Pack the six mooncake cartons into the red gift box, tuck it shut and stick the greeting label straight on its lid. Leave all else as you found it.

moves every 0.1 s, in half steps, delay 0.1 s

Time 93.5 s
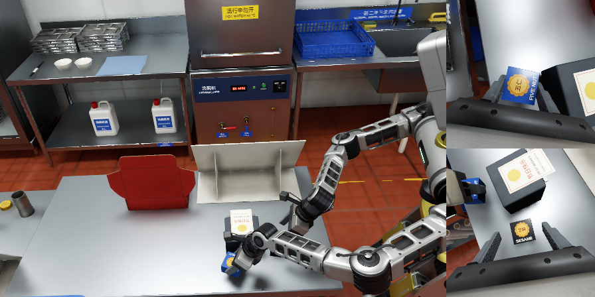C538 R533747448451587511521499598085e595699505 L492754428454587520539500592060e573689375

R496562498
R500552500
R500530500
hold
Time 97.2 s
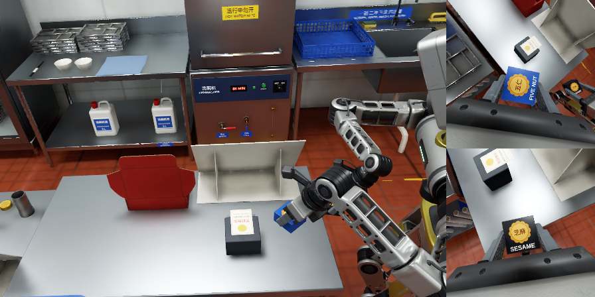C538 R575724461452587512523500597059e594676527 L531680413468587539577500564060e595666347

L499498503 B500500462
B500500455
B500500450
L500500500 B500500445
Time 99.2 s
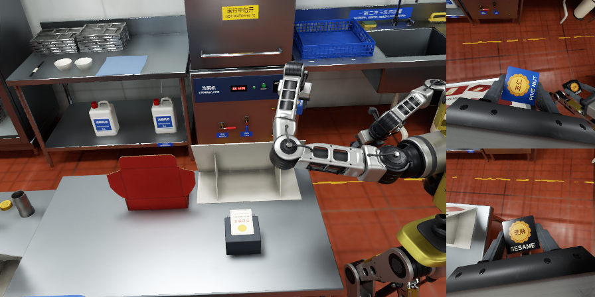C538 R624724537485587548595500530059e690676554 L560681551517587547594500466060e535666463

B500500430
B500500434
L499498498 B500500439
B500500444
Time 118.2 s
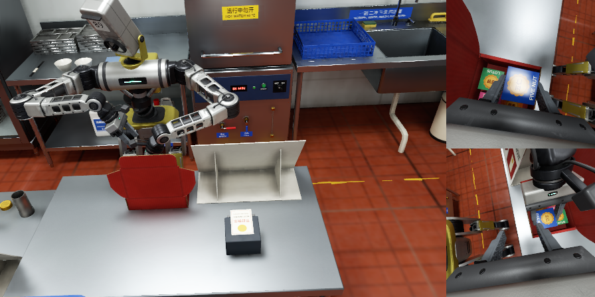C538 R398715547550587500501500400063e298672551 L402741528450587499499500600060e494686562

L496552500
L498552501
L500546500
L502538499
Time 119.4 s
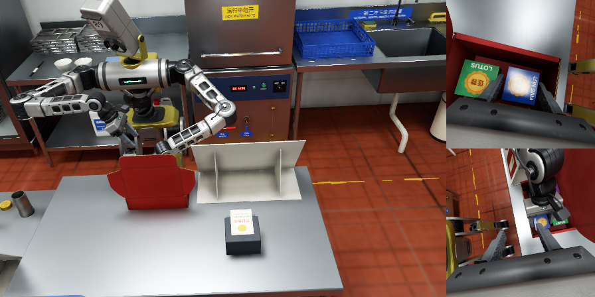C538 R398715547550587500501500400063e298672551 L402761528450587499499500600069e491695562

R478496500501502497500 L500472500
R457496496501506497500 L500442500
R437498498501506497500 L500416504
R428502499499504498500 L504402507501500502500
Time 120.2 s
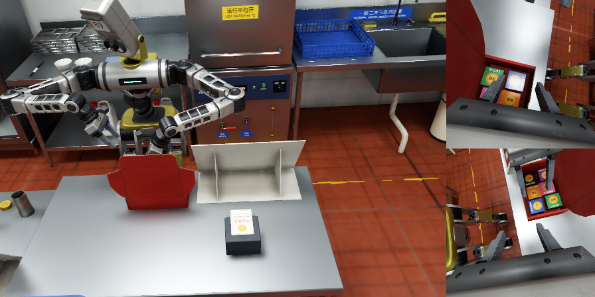C538 R378714546550586500500500400063e281675565 L409728530439579497496501600064e504683571

L533450526
R502500499500500500500 L499464546501500502500
L462476555501504483500
L442482554502506470500
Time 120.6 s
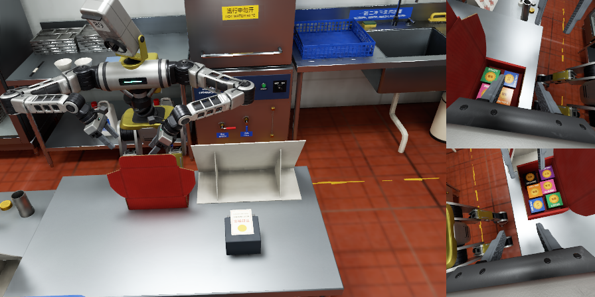C538 R378715546550587501501500400063e281675565 L412720537435575496495501600064e510681578

L444478550503504472500
L461474544501504480500
L481482526500502488500
hold
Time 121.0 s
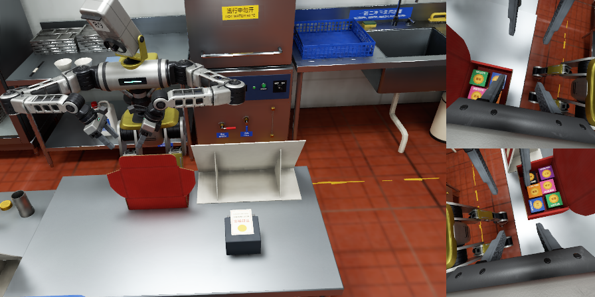C538 R378715546550587501501500400063e281675565 L401715548450587499499501600064e499673565

L500500500
hold
hold
R500510500e500504500 L500510500e501504502
R500526500e500520500 L500526500e501520502
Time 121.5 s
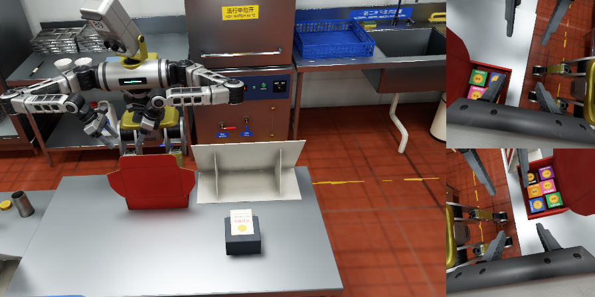C538 R378715546550586501501500400063e281675565 L401715548450587499499501600064e499673565

R500540500e500538500 L500540500e500538500
R500548500e500542500 L500548500e500544500
R500546500e500540500 L500546500e500540500
R500536500e500536500 L500538500e500536500
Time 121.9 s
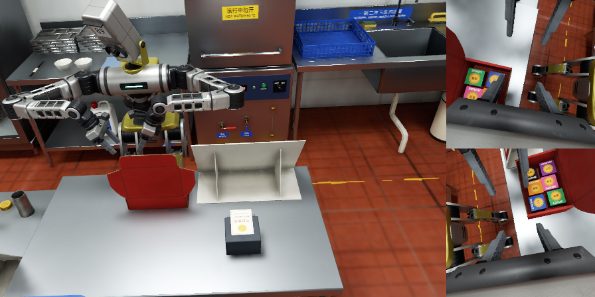C538 R378724546550587501501500400063e281684565 L401725548450587499499501600064e499682565

R500530500e500530500 L500530500e500530500
R500528500e500528500 L500528500e500528500
R500526500e500528500 L500526500e500528500
R500518500e500524500 L500518500e500524500
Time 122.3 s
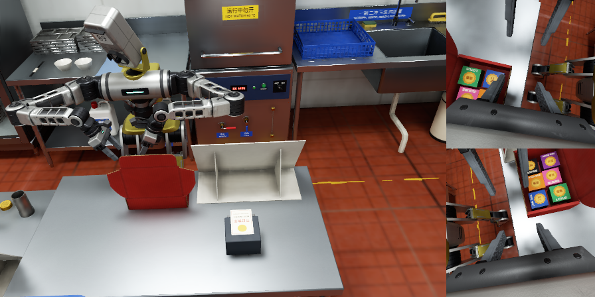C538 R378731546550587501501500400063e281691565 L401731548450587499499501600064e499689565

Re502514499 Le500514500
R500500500 L500500500
hold
hold
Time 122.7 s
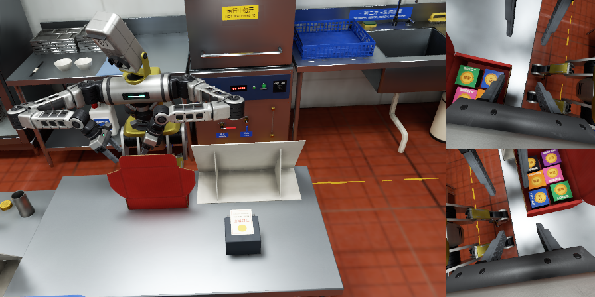C538 R378733546550586501501500400063e281692565 L401733548450587499499501600064e499691565

hold
R504500495500510500487 L522502498502498499500
R508500490500522500500 L546502497501496497500
R511502488499528498500 L564500500
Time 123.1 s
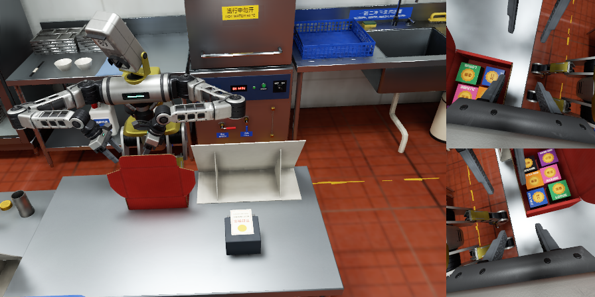C538 R379733545550587497493500400050e281692565 L406733548451587498497500600064e502691569

R512504485499534498500 L571500504
R514506484499536498500 L567502505501502502500
R514506484497536499500 L551500505501504502500
R511508484498536501500 L528498503
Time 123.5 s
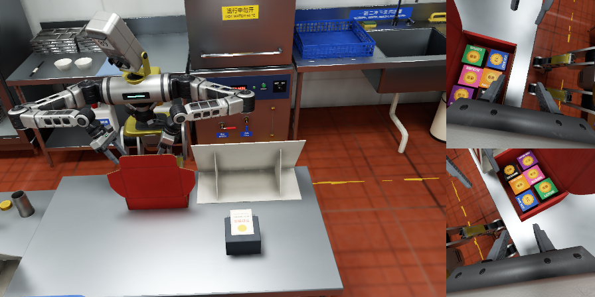C538 R381734542549586484470499405050e283692563 L419733548450587499498500600064e510692579

R511508484500536500500 L508500502500502500500
R511508484499536498500e523494480
R511508484499536498500e525492479
R509508485499536498500
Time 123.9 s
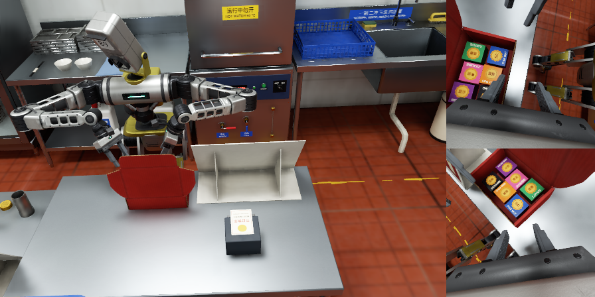C538 R384736538542585469442499418050e289690558 L421733549450587500499500600064e512693583

R509508485497536499500
R509508485497536499500
R510506482499536498500
R508504483499536498500
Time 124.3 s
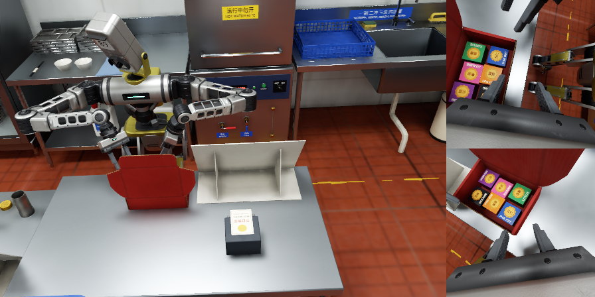C538 R386737535534585459424498435050e294691554 L421733549450587499499500600064e512693582

R508504483499536498500
R508504483499536498500
R508504483497536499500
R508504483496536498500e542496480
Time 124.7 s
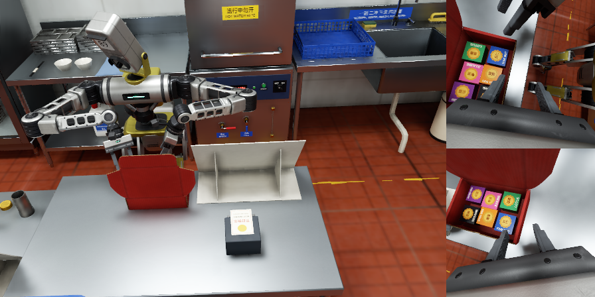C538 R388738530520584449408499461050e305691547 L421733549450587499499500600064e512693582

R509504485496534498500
R508504483497534499500
R507504486499534498500
R504504491499530498500
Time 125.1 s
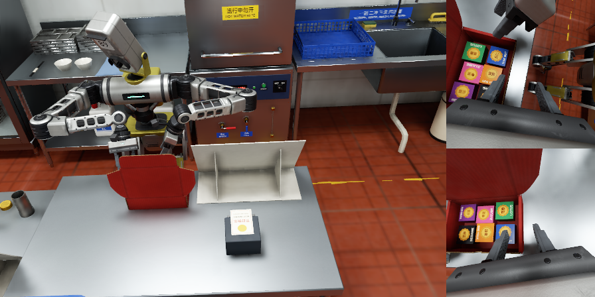C538 R390739527507582444401500487050e315692544 L421733549450587499499500600064e512693582

R501502494497524499500
R501502494498514501500
R504502495
hold
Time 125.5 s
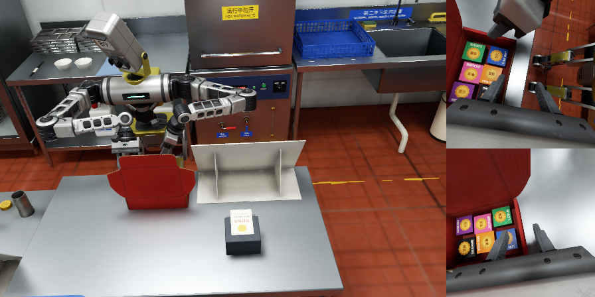C538 R390739526500582443400500499050e320692543 L421733549450587499499500600064e512693582

hold
hold
R503520498
R505542497500502500500
R503548498
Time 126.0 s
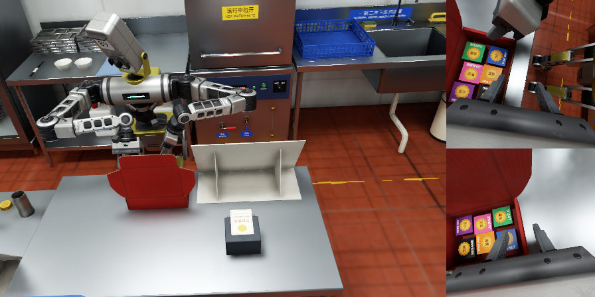C538 R391743525500582443400499499050e320695542 L421733549450587499499500600064e512693582

R504546500
R503544501
R500538500
R500522500
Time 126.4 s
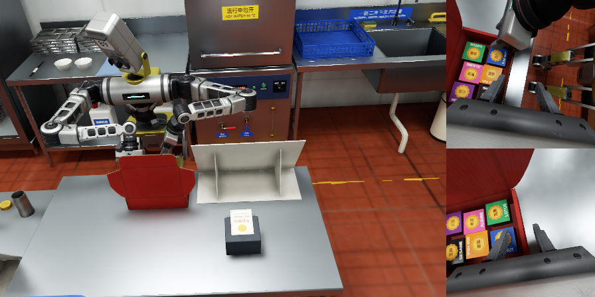C538 R391753525500582443400499500050e321700542 L421733549450587499499500600064e512693582

R500508500
hold
hold
R500498500500500500460
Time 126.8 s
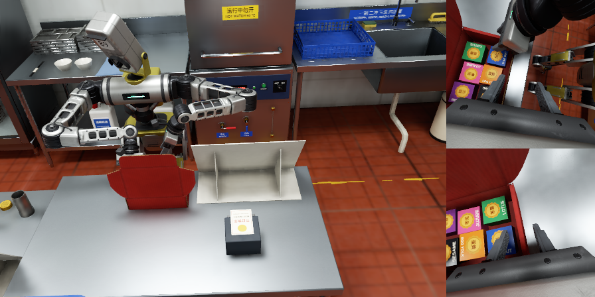C538 R391755525500582443400500500050e321701543 L421733549450587499499500600064e512693582

R500498500500500500460
R500500500500500500460
R500500500500500500485
R496500498e497490499
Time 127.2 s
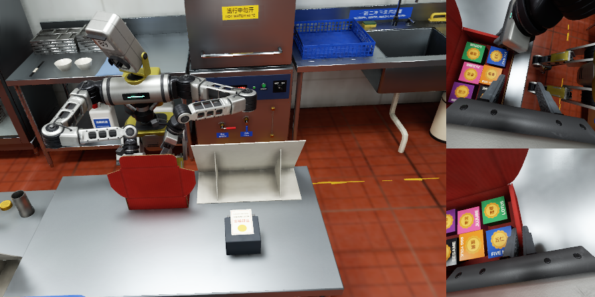C538 R391755525500582443400500500009e321701543 L421733549450587499499500600064e512693582

R481500489 Le501494502
R464500478
R457500473
R456500471
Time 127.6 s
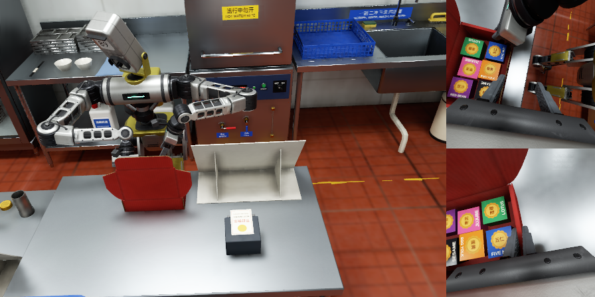C538 R386755522500582443400500499009e317699543 L421733549450587499499500600064e512692583

R454500472
R454500472
R457500473
R456500471
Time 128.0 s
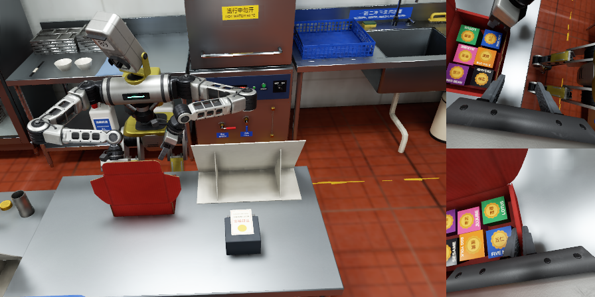C538 R377755516501582443400500499009e306698547 L421733549450587499499500600064e512692583

R456500471
R459500476
R474498486
hold
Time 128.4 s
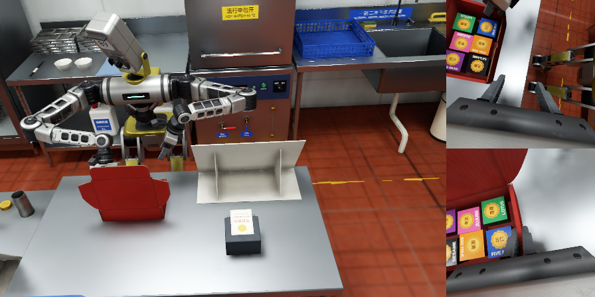C538 R368755510500582443400500499009e298698552 L421733549450587499499500600064e512692583

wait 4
R502498499
hold
hold
hold
R500498500500502500540 L500500500500500500492
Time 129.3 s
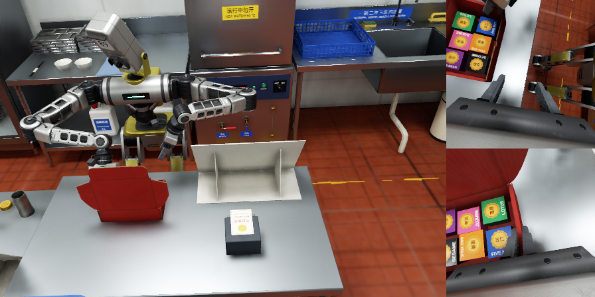C538 R368754510500582443400500500009e297697552 L421733549450587499499500600064e512692583

R500498500500502500540
R501500502500500500530
hold
R500484500 L504490488499496498500
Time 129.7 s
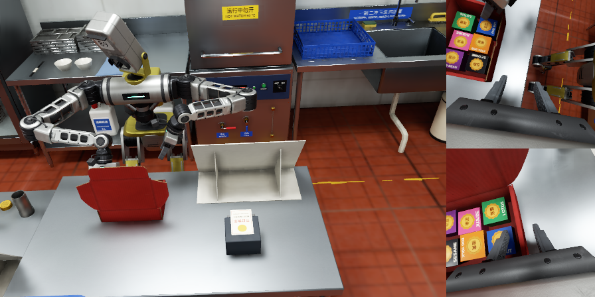C538 R368754510500582442400500500049e297697552 L421733549450587499499500600056e512692583

R500454500 L510472467496492493500
R498430497502494499500 L517458449494488487500
R498418489504480500500e479450516 L522450431494482483500
R496416483509470499500 L526446422495480482500
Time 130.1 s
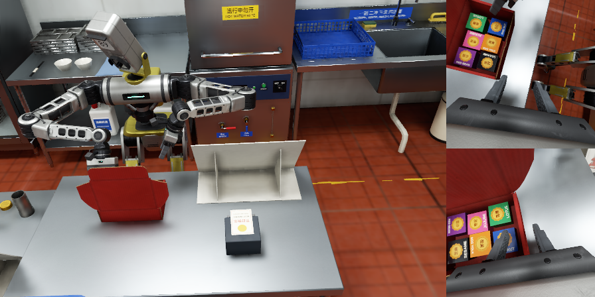C538 R368743510502582443400500496049e295690554 L424726540457590493492504600056e509688578

R495414482509466499500 L527448419498482482500
R494416480509466499500 L525452417500484481500
R494420480509464499500 L523456414501484483500
R495428482510464501500 L522462412503486486500e454466461
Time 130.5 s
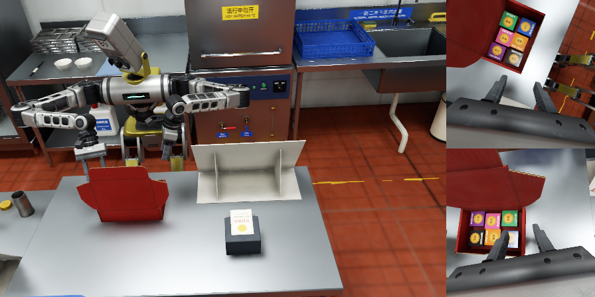C538 R367726506515585450404501474049e291684557 L429716524469594488480506598056e503682571

R494436483508464502500 L518468410504488488500
R493444481508464502500 L515478408505492492500
R493452481508464505500 L508492405505496497500
R493460481507464507500 L502506413504500502500
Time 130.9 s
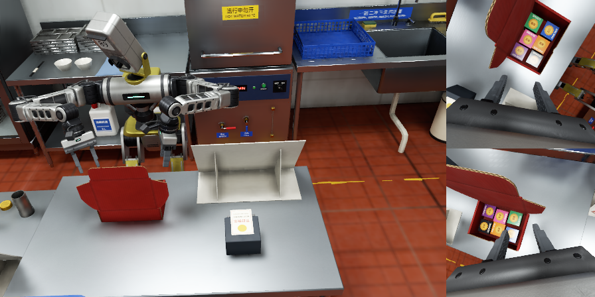C538 R365711502527589462414504448049e290680558 L434708504478597489472505596056e492676562

R493468481507464507500 L495518429503504505500
R492476479506464506500 L493518452502506506500
R492486479505464508500 L496512479
R492496479504464510500
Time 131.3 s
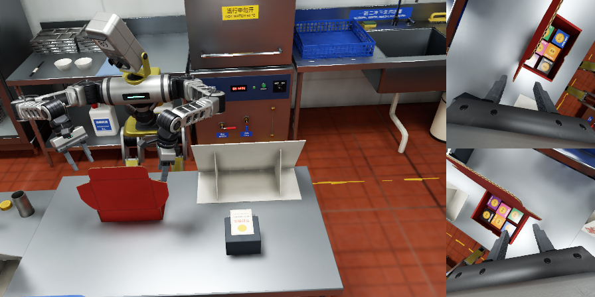C538 R364704497531592475432503427049e295678555 L433711489475597493474500597056e479677554

R492504479502466511500
R490514478502466511500
R491524475502464511500
R490528478501468509500
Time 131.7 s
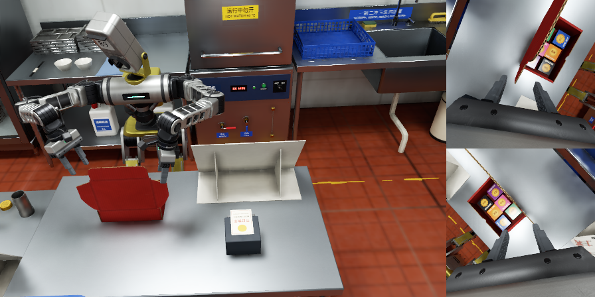C538 R362704493529595486454501411049e301678551 L433711488475597493474501597056e479678554

R492528484499474510500
R495522489500482507500
R497514492499492503500
hold
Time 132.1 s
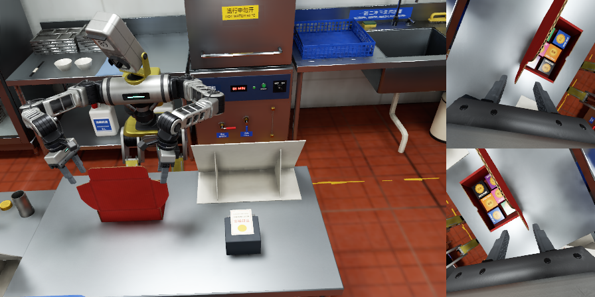C538 R360710489525597493474500403049e306679549 L433711488475597493474501597056e479678554

R499502498 L499500498
R500500500500500500500
L500500500
hold
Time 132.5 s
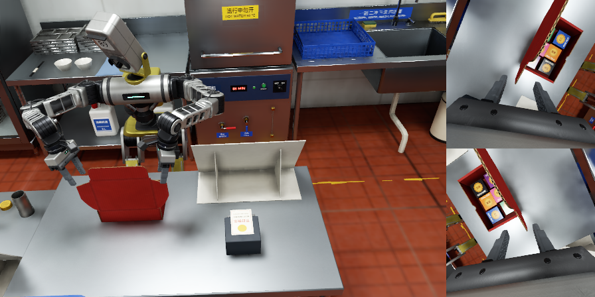C538 R360711488525597493474499403049e306680549 L433711488475597493474501597056e479678554

hold
hold
hold
R500502500
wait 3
R504522500500500500505 L494524502
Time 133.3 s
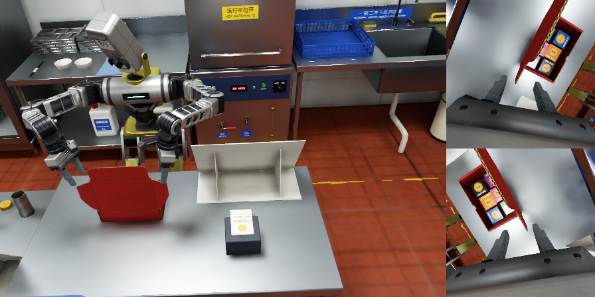C538 R360711488525597492474499403049e306680549 L433711488475597493474501597056e479678554

R511546498 L488546500
R515556498500498500500 L486556500502498499500
R513550499 L487550501
R507530500 L494530502
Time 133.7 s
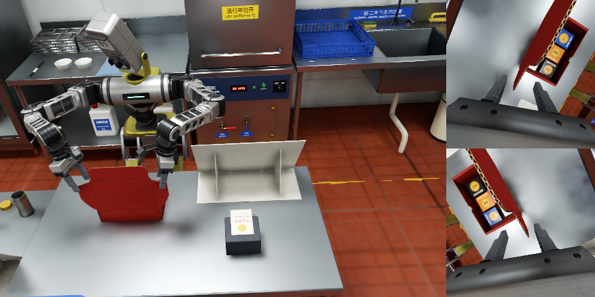C538 R362721488525597493475499403054e306685548 L430721488475597493474500596056e480683553

R503510501502500499500
L500500500
L500500500501500502500
hold
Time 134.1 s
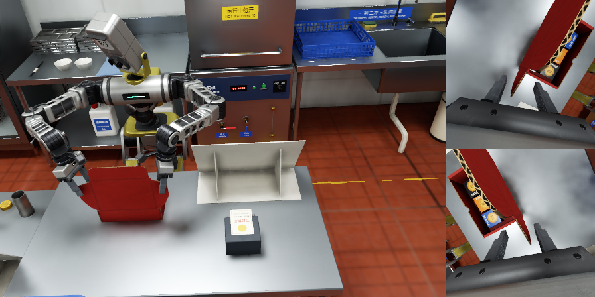C538 R363723488525597493475500403054e306686548 L430723488475597493474500596056e480683553

R500498500500500500460 L500500500500500500460
R500498500500500500460 L500500500500500500460
R500500500500500500460 L500500500500500500461
R500500500500500500478
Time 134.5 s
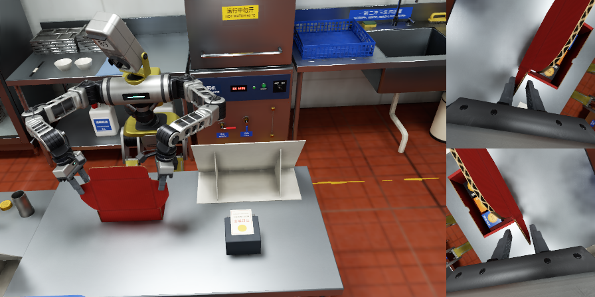C538 R363723488525597494475500403022e306685548 L430723488475597493474500596015e480684553

L500500500
hold
R500500500498502501500 L500500500500498500500
R500500504497510502500e488492508 L500500504497490499500
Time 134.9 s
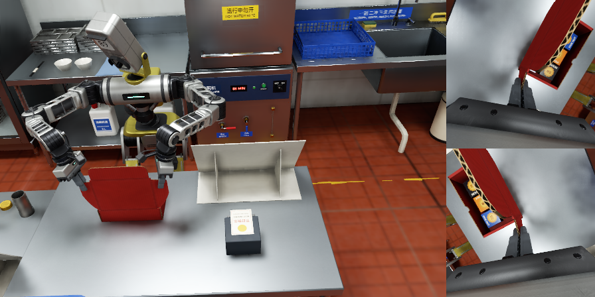C538 R363723488525597493475500403002e306685548 L430723488475597493474500596002e480684553

R501502509496520500500 L499500510494478499500
R501502513493528500500 L497500514493470500500
R502502515492534498500 L496502517493468500500
R502502515492536498500 L496502517492466503500
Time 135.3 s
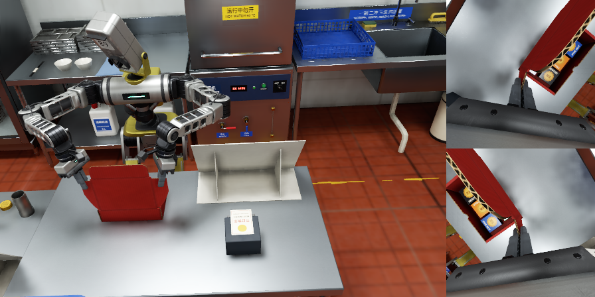C538 R363723491524596483456495410002e300684551 L429723491477596483455505589002e486683556

R504502514492536498500 L495502515492466503500
R504504514492536498500 L495502515492466503500e520488516
R504504514491534496500 L495502515492464503500
R504504514491534496500 L494504516492464505500
